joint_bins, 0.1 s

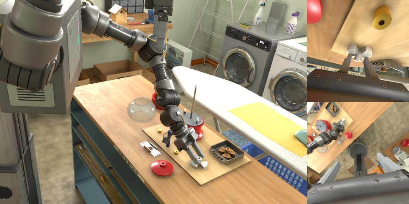R joints 161 9 -124 113 -40 56 -161, 379 -78 579, 0 0 -100, 0 -100 0, 110. L joints 67 17 -123 79 -1 -30 -80, 608 48 39, 58 -41 -70, 57 82 0, 36. Torso joints 868. Base. Camera 283 -896 828, 11 87 -49, 99 -7 8

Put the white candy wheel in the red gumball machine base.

128 128 128 128 128 128 128 255 128 128 128 128 128 128 128 37 128 128 128 128
